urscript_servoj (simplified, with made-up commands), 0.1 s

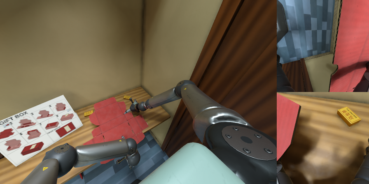R joints 73 43 -126 76 6 -15 -171, 698 -284 806, 71 21 -67, 32 -95 3, 126, tips 0 -101 126, 23 102 129, 0 102 129, -23 102 129. L joints 59 -11 -119 81 -63 -54 0, 381 -107 735, 46 -2 -89, 89 -4 46, 126, tips 0 105 123, 23 -102 128, 0 -102 128, -23 -102 128. Torso joints 814. Base. Camera 126 -46 1549, 64 -39 -66, -52 -86 0
right: servoj([1.2703, 0.7535, -2.2053, 1.3221, 0.1062, -0.2692, -2.9773])
right: rq_move(0)
right: set_thumb([0.000, -0.101, 0.126])
right: set_index([0.023, 0.102, 0.129])
right: set_middle([0.000, 0.102, 0.129])
right: set_ring([-0.023, 0.102, 0.129])
left: servoj([1.0222, -0.1875, -2.0759, 1.4060, -1.1005, -0.9466, 0.0042])
left: rq_move(0)
left: set_thumb([0.000, 0.105, 0.123])
left: set_index([0.023, -0.102, 0.128])
left: set_middle([0.000, -0.102, 0.128])
left: set_ring([-0.023, -0.102, 0.128])
set_torso([0.814])
set_base([0.000, 0.000, 0.0000])

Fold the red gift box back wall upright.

right: servoj([1.2691, 0.7545, -2.2048, 1.3233, 0.1063, -0.2651, -2.9742])
right: set_thumb([0.000, -0.103, 0.124])
left: servoj([1.0002, -0.1751, -2.0809, 1.3663, -1.0356, -0.9198, -0.0768])
left: set_thumb([0.000, 0.102, 0.125])
left: set_index([0.023, -0.102, 0.129])
left: set_middle([0.000, -0.102, 0.129])
left: set_ring([-0.023, -0.102, 0.129])
set_base([0.000, 0.000, 0.0001])
